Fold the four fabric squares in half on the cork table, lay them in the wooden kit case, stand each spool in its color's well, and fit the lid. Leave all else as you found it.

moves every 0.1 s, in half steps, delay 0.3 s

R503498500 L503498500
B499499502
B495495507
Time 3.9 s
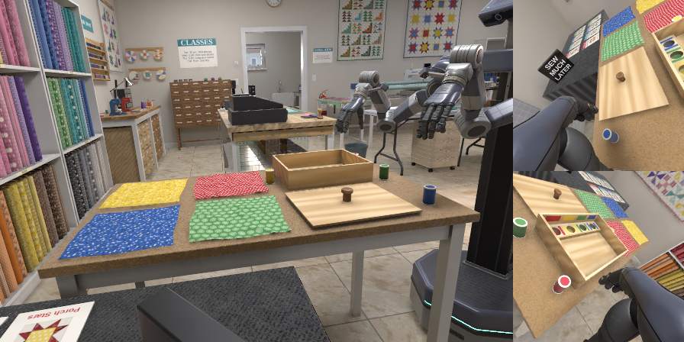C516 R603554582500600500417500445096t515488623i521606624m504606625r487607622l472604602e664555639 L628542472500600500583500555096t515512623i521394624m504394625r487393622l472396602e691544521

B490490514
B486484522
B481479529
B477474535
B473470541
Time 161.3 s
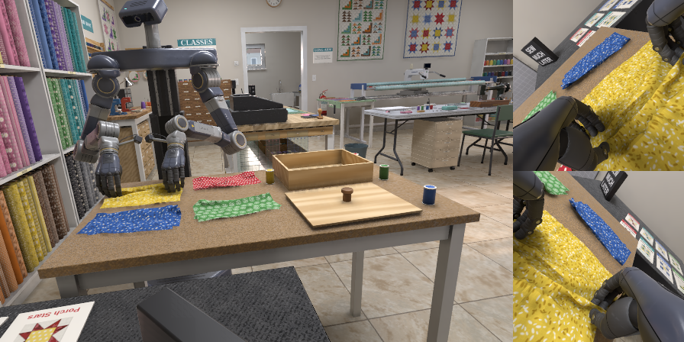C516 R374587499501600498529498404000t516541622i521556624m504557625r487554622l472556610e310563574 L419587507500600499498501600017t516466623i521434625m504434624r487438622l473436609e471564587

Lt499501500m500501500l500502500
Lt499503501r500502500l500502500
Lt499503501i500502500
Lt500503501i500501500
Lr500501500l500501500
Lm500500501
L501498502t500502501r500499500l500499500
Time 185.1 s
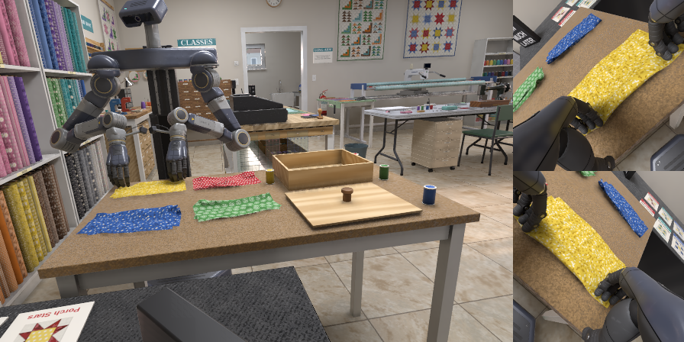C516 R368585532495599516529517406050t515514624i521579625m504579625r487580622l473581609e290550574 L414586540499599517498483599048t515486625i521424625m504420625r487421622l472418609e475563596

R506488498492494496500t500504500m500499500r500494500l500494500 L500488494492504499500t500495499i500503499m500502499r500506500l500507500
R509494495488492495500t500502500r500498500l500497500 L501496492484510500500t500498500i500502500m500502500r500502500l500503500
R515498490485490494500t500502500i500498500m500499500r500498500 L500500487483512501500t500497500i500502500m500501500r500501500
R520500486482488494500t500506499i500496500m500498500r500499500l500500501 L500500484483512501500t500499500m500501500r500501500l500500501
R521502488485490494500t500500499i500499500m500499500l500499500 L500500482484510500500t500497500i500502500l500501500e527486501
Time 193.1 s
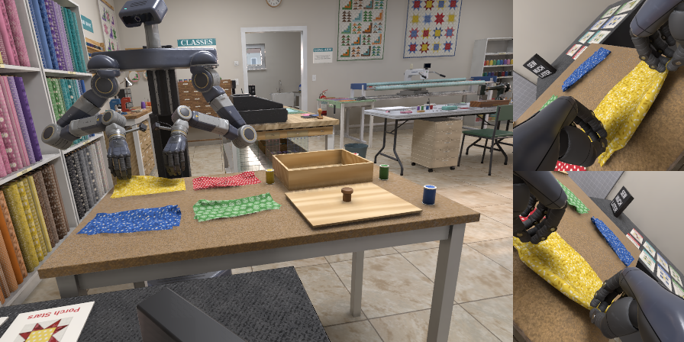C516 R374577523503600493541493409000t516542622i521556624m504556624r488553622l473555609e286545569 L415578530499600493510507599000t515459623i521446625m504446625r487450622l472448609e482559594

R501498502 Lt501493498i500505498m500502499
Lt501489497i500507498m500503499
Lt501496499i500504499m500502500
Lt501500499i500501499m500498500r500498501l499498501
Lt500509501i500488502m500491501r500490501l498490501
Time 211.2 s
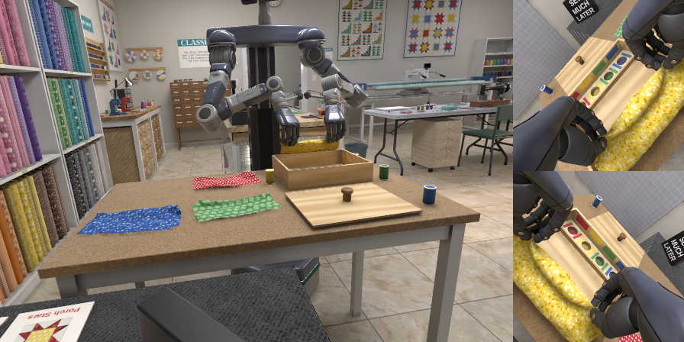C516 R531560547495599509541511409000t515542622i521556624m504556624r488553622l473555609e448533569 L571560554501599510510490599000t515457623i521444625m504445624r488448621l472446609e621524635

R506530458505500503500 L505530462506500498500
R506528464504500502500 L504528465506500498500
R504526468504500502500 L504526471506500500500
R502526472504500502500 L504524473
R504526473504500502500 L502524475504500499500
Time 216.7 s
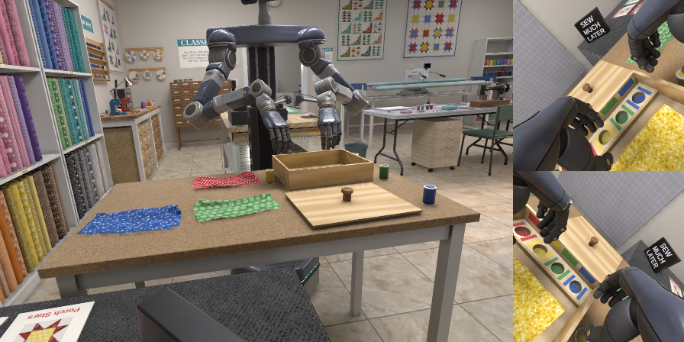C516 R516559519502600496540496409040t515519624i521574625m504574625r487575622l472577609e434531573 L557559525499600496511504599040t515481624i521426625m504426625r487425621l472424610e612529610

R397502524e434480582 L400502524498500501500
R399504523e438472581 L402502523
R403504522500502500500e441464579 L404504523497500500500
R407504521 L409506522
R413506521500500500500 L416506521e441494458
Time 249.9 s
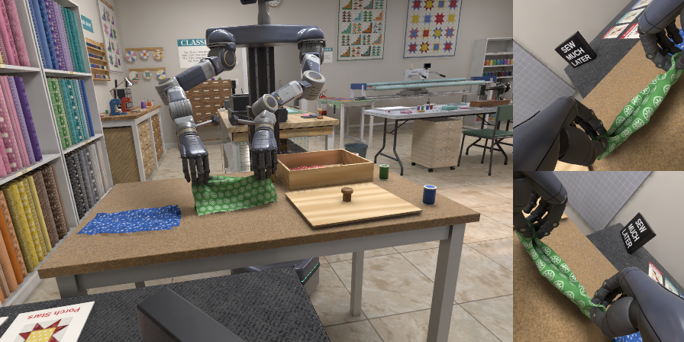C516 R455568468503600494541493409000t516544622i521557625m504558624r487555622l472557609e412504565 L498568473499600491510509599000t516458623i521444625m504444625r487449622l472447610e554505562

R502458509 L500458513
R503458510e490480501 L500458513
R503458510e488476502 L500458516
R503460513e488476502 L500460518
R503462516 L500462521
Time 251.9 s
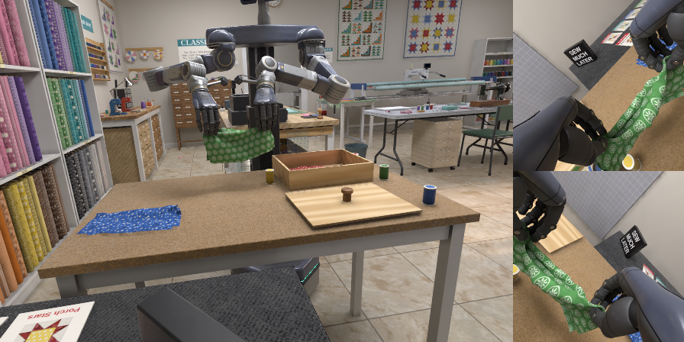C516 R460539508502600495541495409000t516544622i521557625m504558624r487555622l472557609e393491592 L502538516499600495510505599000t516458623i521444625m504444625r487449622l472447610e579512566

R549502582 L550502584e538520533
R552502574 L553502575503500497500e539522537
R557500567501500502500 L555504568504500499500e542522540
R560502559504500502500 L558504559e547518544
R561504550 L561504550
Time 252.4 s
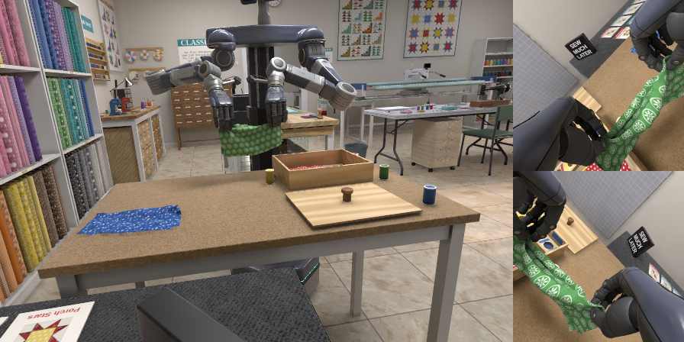C516 R472539534501600497541497409000t516544622i521557625m504558624r487555622l472557609e392495599 L514538541499600496510504599000t516458623i521444625m504444625r487449622l472447610e589519574

R564504545 L566506544503500497500
R569506544501498502500 L569508541
R572508539 L571508537e570498577
R571508534501500502500 L570508533503500500500e571486581
R566508528e590534427 L567508530e567480582
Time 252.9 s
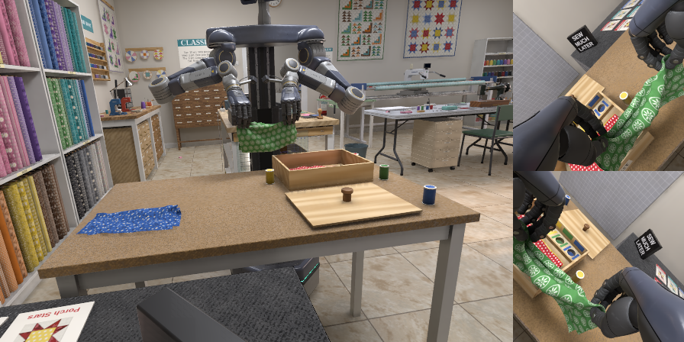C516 R488540549501600499540498409000t516544622i521557625m504558624r487555622l472557609e400504585 L530540556499600498510502599000t516458623i521444625m504444625r487449622l472447610e603524588

R563506522503500500500e587528439 L563508525504500499500e561474585
R561506519504500502500 L559506521
R557506517 L557506517504500499500
R553506516501500502500 L553506516
R549506514503498500500 L550506513503500500500
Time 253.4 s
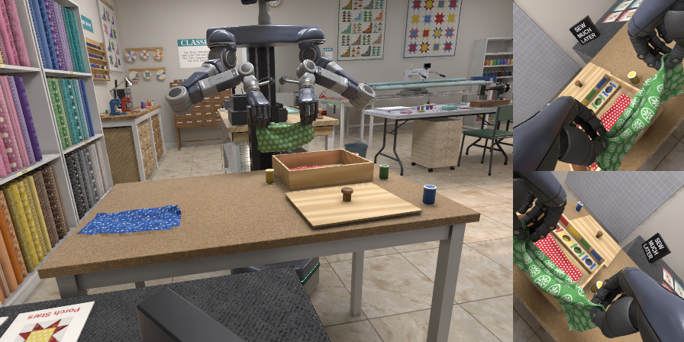C516 R506542557500600500541500409000t516544622i521557625m504558624r487555622l472557609e423515564 L548542565500600500510500599000t516458623i521444625m504444625r487449622l472447610e621521610

R546506514503498500500 L547506512503500500500
R543506511501500502500 L543506511503500500500
R539506509501500502500e551500486 L537506510503500500500
R533504508e539498488 L532504507502500499500
R518502506502500499500 L519502504502500499500
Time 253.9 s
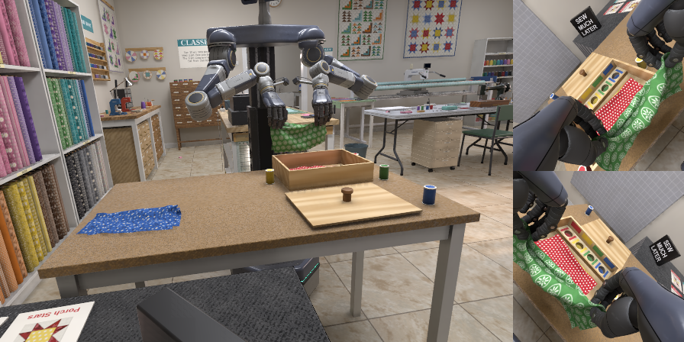C516 R521544561499600503541504409000t516544622i521557625m504558624r487555622l472557609e442520557 L563544568500600503510497599000t516458623i521444625m504444625r487449622l472447610e631511633

hold
hold
hold
hold
hold
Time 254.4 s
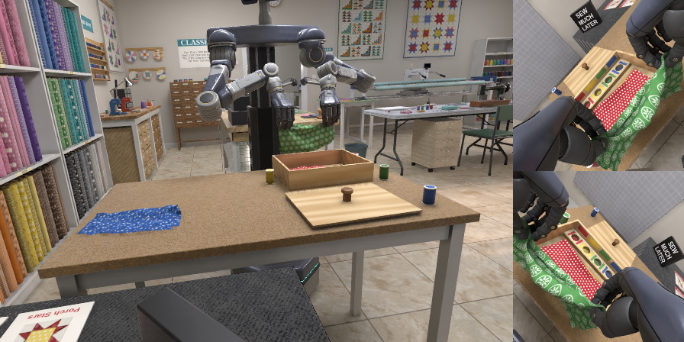C516 R528545562498600505541505409000t516544622i521557625m504558624r487555622l472557609e451520555 L570545570500600505511495599000t516458623i521444625m504444625r487449622l472447610e633505643

hold
R497500500 L494500500
hold
hold
hold
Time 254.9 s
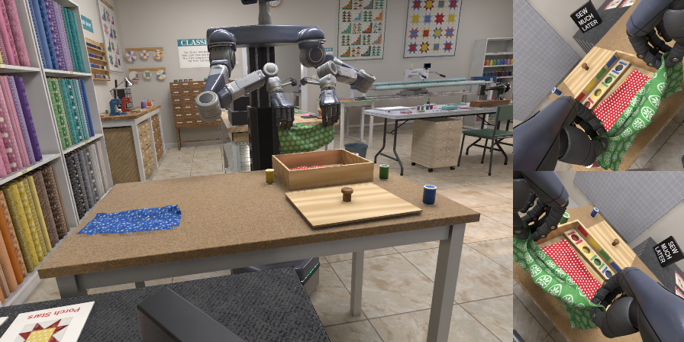C516 R528545562498600505541505409000t516544622i521557625m504558624r487555622l472557609e451520555 L570545570500600505510495599000t516458623i521444625m504444625r487449622l472447610e632505643

L500498503
hold
R498502504 L498502501
R497512503 L498512501
R498522501 L498522501
R499526498501500502500 L497526500
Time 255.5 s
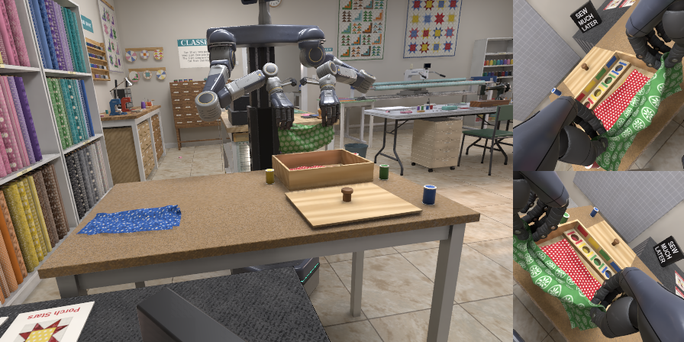C516 R528545562498600505541505409000t516544622i521557625m504558624r487555622l472557609e451520555 L569545569500600505510495599000t516458623i521444625m504444625r487449622l472447610e632506642

R497528497 L499528498502500499500
R499530496 L500530497
R499530496 L499530496
R499528496 L498528494
R501526492503500500500e488498502 L499526493503500500500
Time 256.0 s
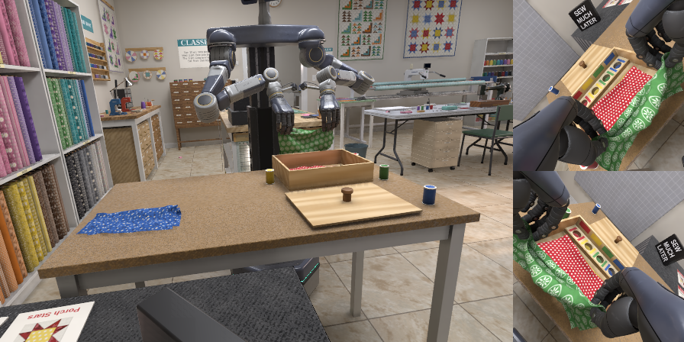C516 R528551562497600505541506409000t516544622i521557625m504558624r487555622l472557609e448522557 L570551569500600506510494599000t516458623i521444625m504444625r487449622l472447610e631507644

R501522483 L500522484
R502518475503500500500 L504518473503500500500
R504516465 L504516465
R505516459503500500500 L505514459502500499500
R506516458504500502500 L505516459504500499500
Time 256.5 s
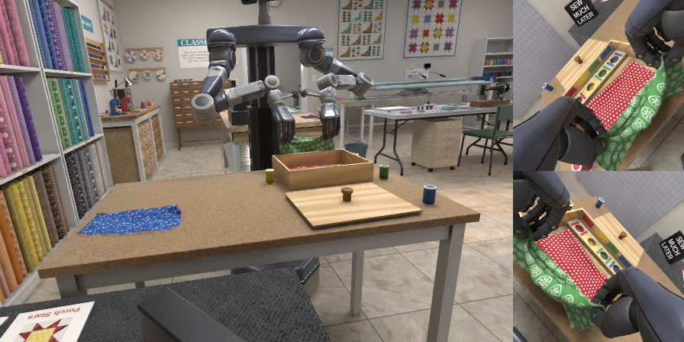C516 R528558560497600507541507409000t516544622i521557625m504558624r487555622l472557609e445523558 L570558567500600507510493599000t516458623i521444625m504444625r487449622l472447610e630510642

R506518461 L505518459
R506520461504500502500e501490492 L506520461504500499500e499504456
R506522461504500502500 L506520461504500499500e499502456
R506522461504500502500 L505522462504500499500e496504459
R505524462504500502500 L503524463504500499500
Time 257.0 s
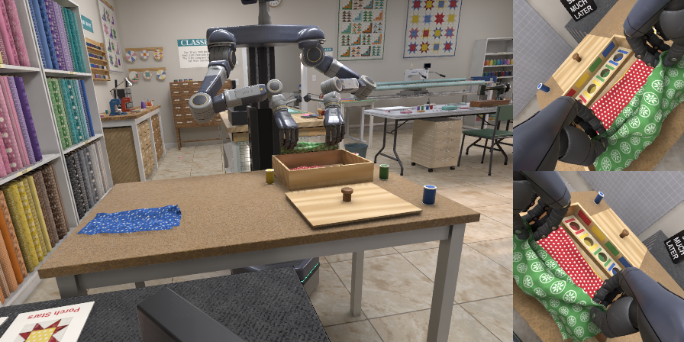C516 R530563549496599510541511409000t516544622i521557625m504558624r487555622l472557609e444522558 L571563557501599511511489599000t516458623i521444625m504444625r487449622l472447610e630513632

R504522465504500502500 L504524465504500499500
R504522468504500502500 L504522468506500500500
R504522471504500502500 L505520472504500499500
R504520471504502502500 L502518475504498499500
R504518473504500502500 L502518477504500499500
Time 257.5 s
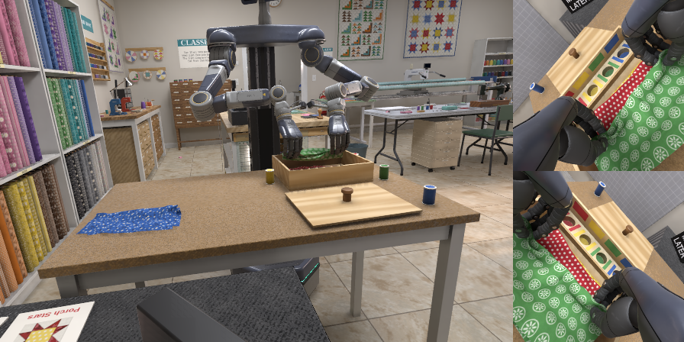C516 R532570537493599515541516410000t516544622i521557625m504558624r487555622l472557609e445520556 L573570545501599516511484598000t516458623i521444625m504444625r487449622l472447610e629514621

R502516477504500502500 L503518479504500499500
R502514480504500502500 L503516482
R501514483503500500500e509492492 L500514484503500500500
R501512486503500500500 L501512486503500500500
R501510489 L501508489502500499500
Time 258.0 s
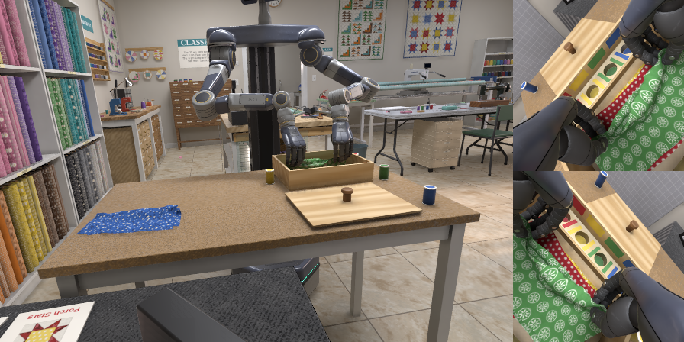C516 R533576530491598519540521411000t516544622i521557625m504558624r487555622l472557609e448519555 L574576538502598521510478597000t516458623i521444625m504444625r487449622l472447610e627515613

L499504496
L498500501500500500500
hold
R498500501
R498500501
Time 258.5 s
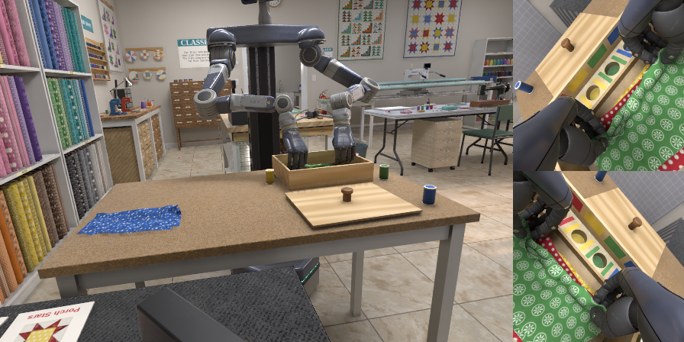C516 R534579526490597522540524411000t516544622i521557625m504558624r487555622l472557609e450518553 L575579534502597524510476597000t516458623i521444625m504444625r487449622l472447610e625515609

Rt500502500 Lt500495498r500499500l500499500
R498496501t500496501i500502500m500503500r500504500l500504501 L498496501t499501500i500500499m500498500r500495500l500495500
Rt499489502i500505500m500505500r500508500l500508500 L499496498t499507501i500497500m500496500r500491500l498491500
R500494494t499483502i500510501m500509501r500508499l500509500 L500496494t499515501i500489500m500489500r500485500l499486500
R501494486t499489502i500506501m500505501r500507500l500507500 L501494489t499510501i500494501m500495500r500492500l500492500
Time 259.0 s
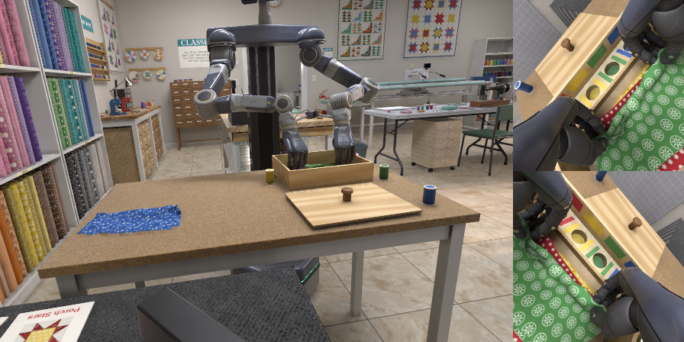C516 R534579526490597522540524411000t516544622i521557625m504558624r487555622l472557609e450518553 L575579534502597524510476597000t516459623i521444625m504444625r487448621l472446610e625515609

R501490483t500492501i500505501m500505501r500507500l500506500 L503488485t500509500i500492500m500493500r500492500l501492500
R501484483t500495500i500503500m500503500r500506500l500505500 L503484482t500505500i500496500l501495500
R500478482497500500500i500503500 L502480480497500500500i500496500m500496500r500496500e503486482
R499474483493500498500t500497500i500503500m500503500r500503500l500503500 L499474480493500501500t500504500i500496500m500496500r500496500l501496499
R498470486488500495500t500498500 L499468480486500502500
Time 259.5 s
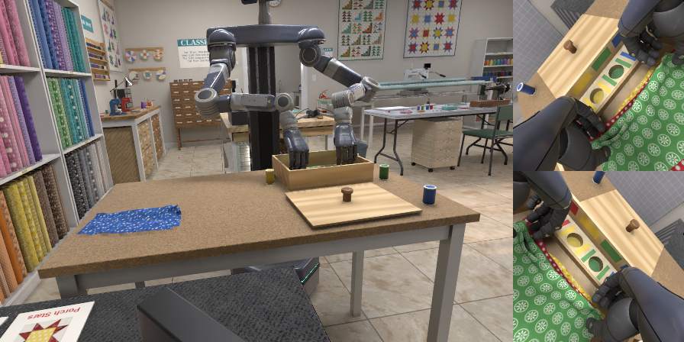C516 R534578523490597522540524411023t515528624i521566625m504566625r487566622l472568609e451517553 L575577532502597524510476597021t515471624i521435625m504435625r487435621l472433610e625514607

R494464487482500491500t500497500i500503500m500503500r500503500l501503500 L496464480481500503500t500503500i500497500m500497500r500497500l500497500
R490460488482500491500 L494460481480500501500
R488458489482500491500t500497500i500503500m500503500r500503500l500503500e474492501 L492458481480500501500t500503500i500498500m500498500r500498500l500497500
R488458492484500493500e476490499 L490458482483500501500r500498500
R486460493486500493500t500497500i500502500m500502500r500502500l500502500e477492501 L490458482486500502500t500503500i500498500m500498500r500498500l500498500
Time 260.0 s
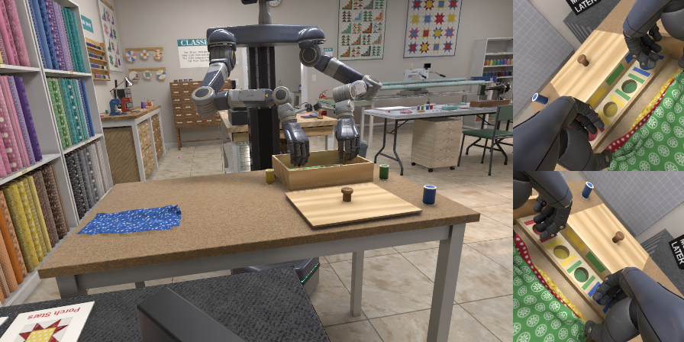C516 R534569517495599511541513410033t515523624i521571626m504571625r487572621l473573609e449516552 L575569524501599513510487599033t515477624i521429625m504429625r487428622l472426609e626513606

R488464495488500495500 L490462485486500502500
R490470498490500495500l500501500 L491470489488500502500
R494482500 L496482495
hold
hold
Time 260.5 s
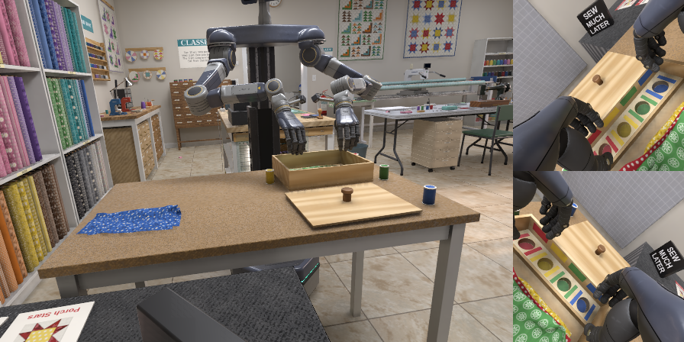C516 R531559514501600498541498409040t514519624i521574626m504574625r487575621l473576609e442514552 L573559519499600498511502599039t515481624i521426625m504426625r487426622l472423609e626512607

hold
B500499500
L497500503499500498500 B500494500
B501485500
L494498502 B502475500
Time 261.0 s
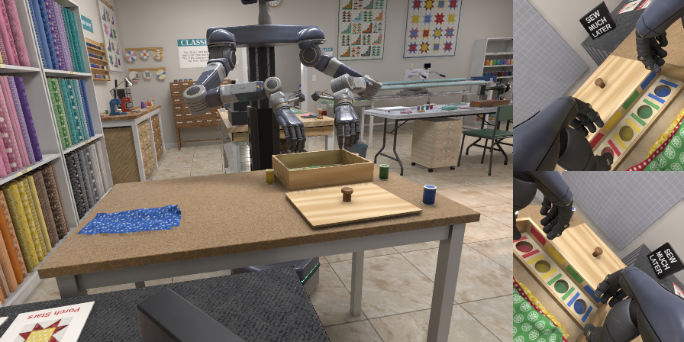C516 R531557514501600497541497409040t514519624i521574626m504574625r487575621l472577609e441514553 L573557518499600497511503599040t515481624i521426625m504426625r487425622l472423609e626512607

B503466500
B503457500
B504450500
B504444500
B505440500
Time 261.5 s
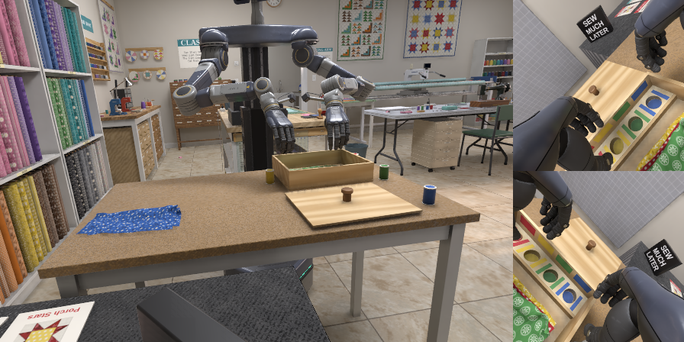C516 R519557511501600497541497409040t515519624i521574626m504574625r487575621l472577609e431514550 L561557516499600496511504599040t515481624i521426625m504426625r487425622l472423609e617513605

B505436500
B505433500
B505432500
B505432500
B505434500
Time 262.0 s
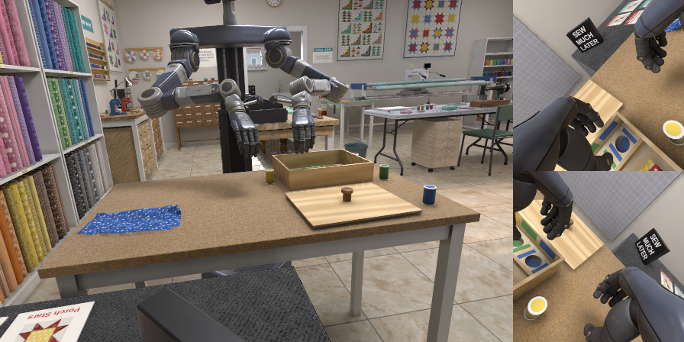C516 R488557504501600497541497409040t515519624i521574626m504574625r487575621l472577609e401514543 L529557508499600496511504599040t515481624i521426625m504426625r487425622l472423609e586513598

B505437500
B504441500
B504446500
B504453500
B503461500
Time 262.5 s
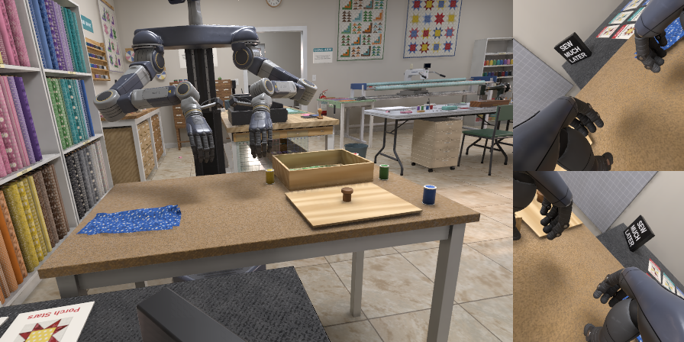C516 R452557495502600497541497409040t515519624i521574626m504574625r487575621l472577609e365514534 L494557499500600496511504599040t515481624i521426625m504426625r487425622l472423609e551513589

R504500502498500501500 B502470500
B502478500
B501487500
hold
R503498503
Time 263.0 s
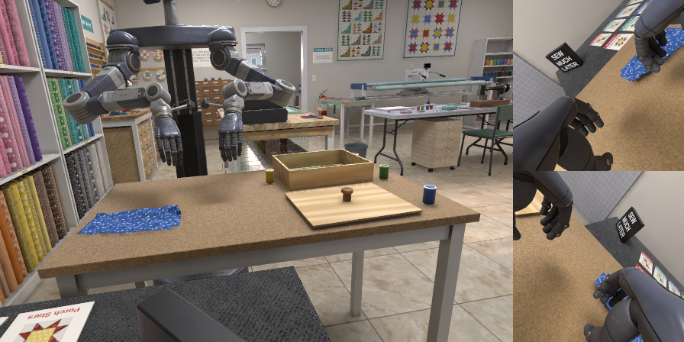C516 R430558490502600497541496409040t515519624i521574626m504574625r487575621l472577609e342514529 L472557494500600496511504599040t515481624i521426625m504426625r487425622l472423609e527513583

hold
hold
hold
hold
hold
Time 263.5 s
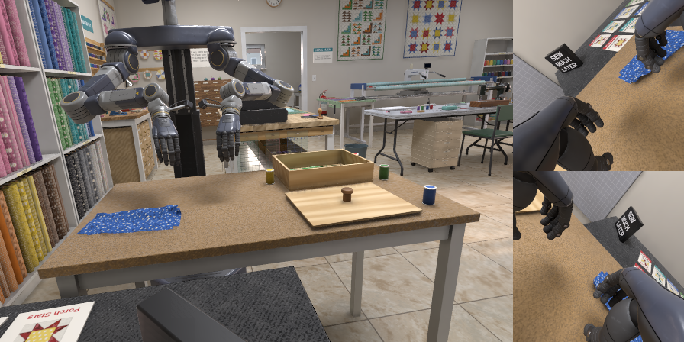C516 R429557490501600496541496409040t515519624i521574626m504574625r487575621l472577609e339514528 L471557494499600496510504599040t515481624i521426625m504426625r487425622l472423609e524513583

hold
hold
R478502487500502500500 L479502484500502500500
R456506469499506498500i500501500m500501500r500501500l500501500 L456506464500506500500i500499500m500499500r500499500l500499500
R441510455499508498500 L442508450497508500500
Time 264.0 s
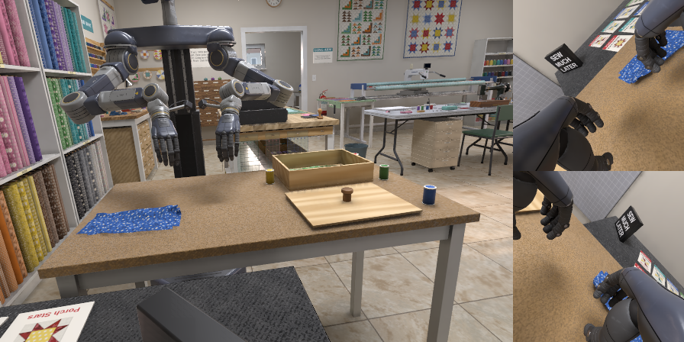C516 R428557489501600497541496409040t515519624i521574626m504574625r487575621l472577609e339514528 L470557494499600496511504599040t515481624i521426625m504426625r487425622l472423609e524513583

R436512452499508498500t500499500i500501500m500501500l500501500e462494514 L437510444497508500500t500501500i500499500r500499500l500499500
R433514452499508498500m500501500 L432514442497508500500
R432516450497510500500i500501500m500501500r500501500l500501500 L432516442497510500500t500502500i500499500m500499500r500499500l500499500e453492429
R433520452497512500500 L435520445497510500500e453490435
R436524455497512500500t501499500i500501500m500501500r500501500l500501500 L436522446496510501500i500499500m500498500r500499500l500499500e448492442
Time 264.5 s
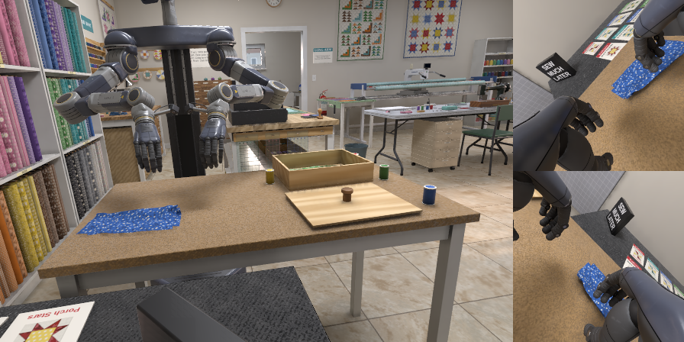C516 R417560481502600496536496407041t515519624i521575626m504575625r487576621l472577609e331514531 L459560483499600496516504599041t515481624i521425625m504425625r487425622l472423609e518513570

R440526460499510498500l500501500 L440524451497510503500r500499500
R445526463497510500500 L444526456498510501500
R450526469497508500500t500499500 L451528463497508500500
R458526475 L457526468
R465528480500502500500 L465528474
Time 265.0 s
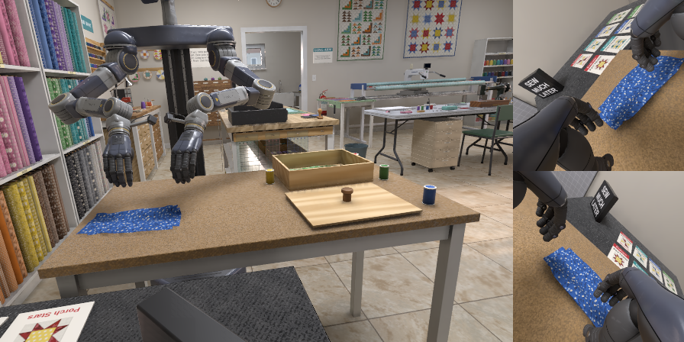C516 R398567466502600494526494404044t515518624i521576626m504577625r487577621l472579609e323514537 L440567467498600495526505596044t514483624i521424625m503423625r487423622l472421609e504511553

R473528484e497500500 L470528481
R477526488e497498500 L477526485
R482520491 L484522490
R493512498 L492512496
hold
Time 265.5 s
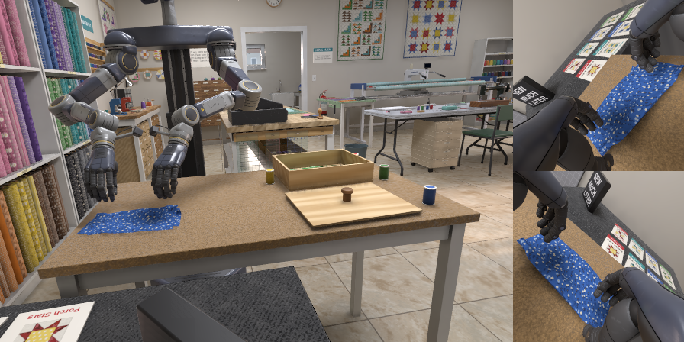C516 R388574460502600494523493403044t515517624i521576626m504577625r487577621l472579609e321516540 L430574459498600494529506596044t514483624i521424625m503423625r487423622l472421609e491512546

hold
hold
hold
hold
hold
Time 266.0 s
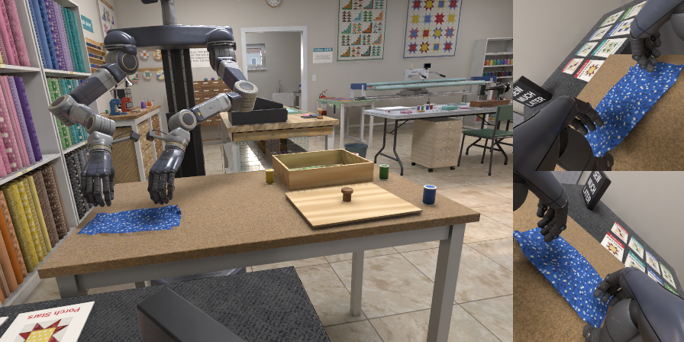C516 R386577459502600493523493403044t515517624i521576626m504577625r487577621l472579609e320516540 L428577458498600494528507596044t514483624i521424625m503423625r487423622l472421609e487512544

R503498503 L503496503
hold
L503498503
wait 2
R498512501t500501500m500499500 L500514503m501501500
R496526498501500502500i500499500r500498500l500498500 L500528506m501500500r500502500l500501500
R497534497503500500500t500505500i500497500m500498500 L498534507t501495500i500502500m500501500e490506501
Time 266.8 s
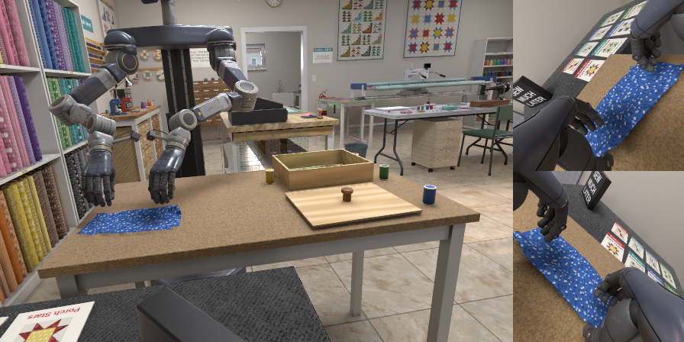C516 R386577459502600493523493403044t515517624i521576626m504577625r487577621l472579609e321516540 L428577458498600494528507596044t514483624i521424625m503423625r487423622l472421609e488512545

R499532498503500500500t500502500i500498500 L498532507t501498500m500502500l500502500
R498526501t500504500i500498500m500498500 L501526504t501496500m500501500
R500516503t500499500i500501500m500499500 L501518504t500501500m500502500
R500508503 L501508502m500501500
R501504502i500501500 L500504503
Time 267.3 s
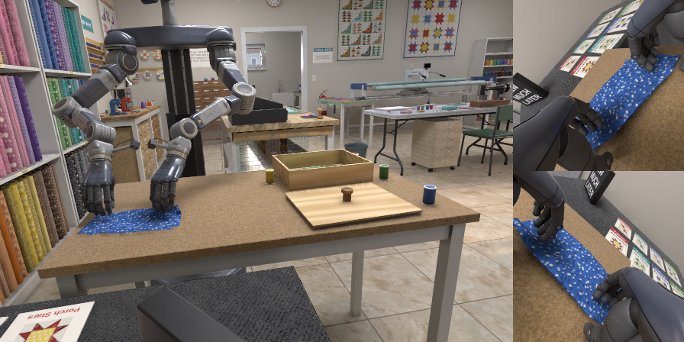C516 R385585458501600495523495403039t515520624i521574626m504575625r487575621l472577609e323518540 L427585458498600494529507596040t515480624i521426625m504424625r487425622l472423609e486514545

hold
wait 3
Rt500502500i500498500m500499500r500498500l500498500 L501500502t500498500r500506500l500505500
Rt500507499i500496499m500498499r500497500l500497500 Lt500494500i500503500m500502500
Rt501508499i500495499m500497499 L500500500t501492499
R500500500m500498500r500497500l500497500 L500500497t500494500l501502500
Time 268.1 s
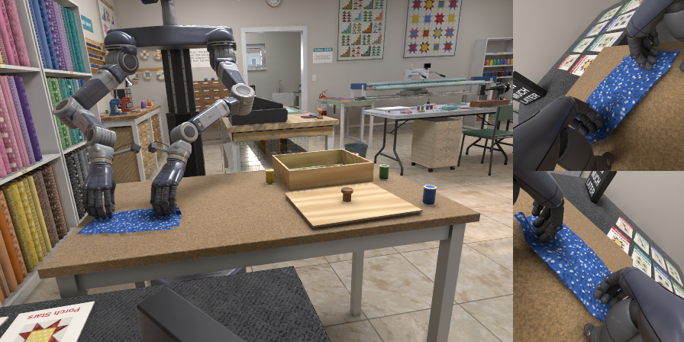C516 R385587458501600495523495403040t515519624i521575626m504574625r487575621l472577609e324519540 L427587458498600494528507596040t515480624i521426625m504426625r487425622l472423609e484515545

Rt500504500i500497500m500498500 Lt500494499i500503500m500503500r500502500l501503500
Rt499496501i500502501m500501501r500495500l500495500 L500498500t500497500r500502500
R501498502t500501500i500499500m500499500l500495500 L500498500t500495499i500504499m500503499r500503500l500503500
R501498502t500503500i500498500r500496500 L500498500t500498500i500503500m500502500r500503500l500503500
R501498502t500506499i500496499m500498499 L500498500t500496500i500503500m500503500
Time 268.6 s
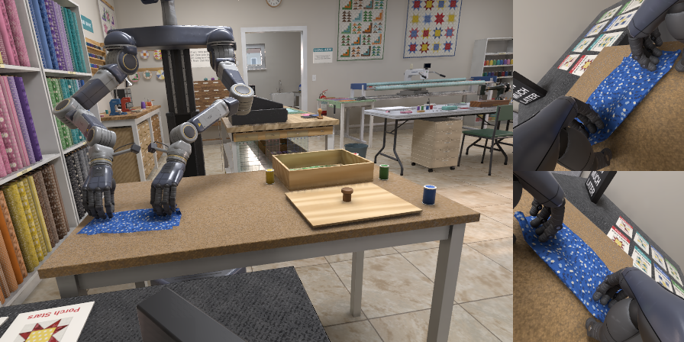C516 R385587458501600495523495403029t516527623i521570625m504571625r487571621l472573609e324519540 L427587458498600494528506596032t515475624i521429625m504428625r487431622l472429609e484515545

Rt500503500i500498500m500498500r500498500l500498500 L500498500t500499500m500502500r500502500l500502500
Rt500504499i500497500m500498500r500498500 L500498500t500504501i500500501m500501500r500501500l500501500
R501498502t500500501i500498501m500496501 L500498500t500499500i500501500r500502500l500502500
Ri500497500m500496500 L500498500t500494499i500503499m500502500
R500498500t499500501i500497500m500495500r500498500l501498500 L500498500i500504499r500502500
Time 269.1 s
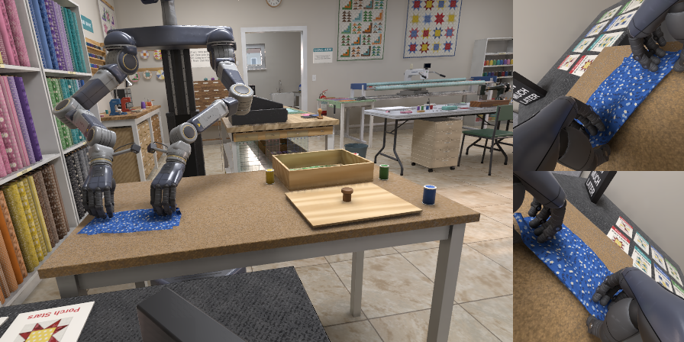C516 R385587458501600495523495403022t515531623i521567625m504569625r487566621l472568609e324519540 L427587457498600494528507596021t516469623i521434625m504432625r487435622l473433609e483515544

Ri500499500m500499500 L500498500t500495499l500501500
R501498502t500505499i500497500m500499500 L500498500i500502500m500502500r500502500l500502500
Rt500501500i500499500r500496500l500495500 Lt500498500i500502500
Rt501505499i500498500m500498500r500496500
Rt500499500m500499500 Lt500498500i500502500m500502500r500502500l500502500
